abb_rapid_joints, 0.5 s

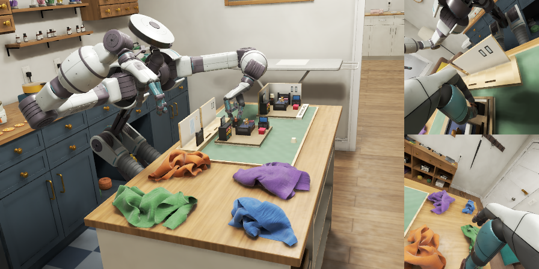R joints 133 99 -61 116 -97 92 -145, 523 -605 300, 1 1 -100, 93 -36 1, 119, tips 21 -14 152, 30 130 154, 6 130 155. L joints 129 41 -89 111 126 -67 -82, 603 -8 78, 16 -22 -96, 77 64 -2, 1, tips 21 -43 153, 24 -73 155, 9 -56 79. Torso joints 277. Base. Camera 1311 -1730 670, -44 83 -34, 90 44 -7
T_ROB_R: MoveAbsJ [132.9,99.4,-60.5,116.5,-97.2,92.5,-144.6], vmax, fine, tool0;
T_ROB_R: g_MoveTo 119.0;
T_ROB_R: Set_thumb [21.3,-13.6,151.9];
T_ROB_R: Set_index [29.9,129.6,153.6];
T_ROB_R: Set_middle [5.8,130.3,154.5];
T_ROB_L: MoveAbsJ [128.8,41.1,-89.3,110.6,126.3,-67.4,-82.4], vmax, fine, tool0;
T_ROB_L: g_MoveTo 1.3;
T_ROB_L: Set_thumb [21.0,-42.9,152.6];
T_ROB_L: Set_index [24.0,-72.9,154.9];
T_ROB_L: Set_middle [8.6,-56.2,78.5];
Set_torso [277.3];
Set_base [0.0,0.0,0.0];

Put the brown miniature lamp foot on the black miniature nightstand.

T_ROB_R: MoveAbsJ [133.0,99.2,-60.3,116.5,-97.2,92.7,-144.6], vmax, fine, tool0;
T_ROB_R: Set_thumb [21.2,-13.5,151.9];
T_ROB_R: Set_middle [5.7,130.2,154.5];
T_ROB_L: MoveAbsJ [130.5,33.9,-92.2,101.2,132.8,-78.6,-78.2], vmax, fine, tool0;
T_ROB_L: g_MoveTo 0.0;
T_ROB_L: Set_thumb [23.7,-51.9,150.6];
T_ROB_L: Set_index [25.0,-64.3,152.4];
T_ROB_L: Set_middle [8.6,-56.2,78.4];
Set_torso [276.4];
Set_base [-0.1,-0.2,0.0];
